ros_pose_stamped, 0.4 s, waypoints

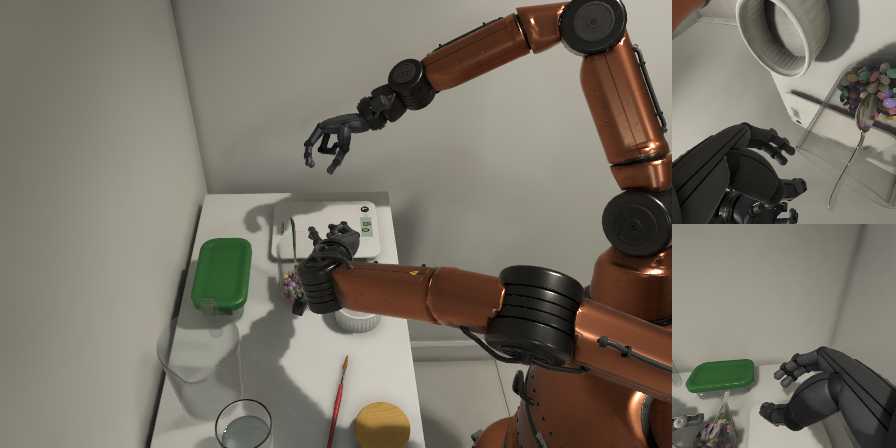R 566 -339 207, 38 60 -71, 85 -53 0, 30, tips 12 18 104, 20 60 105, 5 61 105, -8 34 55. L 565 -233 134, 48 -86 -19, 84 39 37, 26, tips 11 -19 105, 22 -59 105, 4 -58 105, -8 -34 55. Camera 561 525 851, -2 -74 -68, -100 3 0
right_pose: {position: {x: 0.5660, y: -0.3386, z: 0.2067}, orientation: {x: -0.808, y: -0.446, z: -0.335, w: 0.187}}
right_gripper: {position: 0.0300}
right_thumb: {thumb_x: 0.0124, thumb_y: 0.0180, thumb_z: 0.1045}
right_index: {index_x: 0.0198, index_y: 0.0605, index_z: 0.1053}
right_middle: {middle_x: 0.0050, middle_y: 0.0608, middle_z: 0.1053}
right_ring: {ring_x: -0.0084, ring_y: 0.0341, ring_z: 0.0552}
left_pose: {position: {x: 0.5648, y: -0.2335, z: 0.1342}, orientation: {x: 0.513, y: 0.577, z: -0.211, w: 0.600}}
left_gripper: {position: 0.0265}
left_thumb: {thumb_x: 0.0107, thumb_y: -0.0194, thumb_z: 0.1048}
left_index: {index_x: 0.0218, index_y: -0.0587, index_z: 0.1047}
left_middle: {middle_x: 0.0043, middle_y: -0.0582, middle_z: 0.1047}
left_ring: {ring_x: -0.0082, ring_y: -0.0339, ring_z: 0.0552}

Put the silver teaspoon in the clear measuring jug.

right_gripper: {position: 0.0302}
right_thumb: {thumb_x: 0.0121, thumb_y: 0.0176, thumb_z: 0.1045}
right_index: {index_x: 0.0203, index_y: 0.0604, index_z: 0.1053}
right_ring: {ring_x: -0.0084, ring_y: 0.0341, ring_z: 0.0553}
left_pose: {position: {x: 0.6032, y: -0.2406, z: 0.1498}, orientation: {x: 0.397, y: 0.750, z: -0.181, w: 0.497}}
left_gripper: {position: 0.0243}
left_thumb: {thumb_x: 0.0114, thumb_y: -0.0203, thumb_z: 0.1047}
left_index: {index_x: 0.0195, index_y: -0.0580, index_z: 0.1057}
left_middle: {middle_x: 0.0053, middle_y: -0.0572, middle_z: 0.1057}
left_ring: {ring_x: -0.0082, ring_y: -0.0340, ring_z: 0.0551}
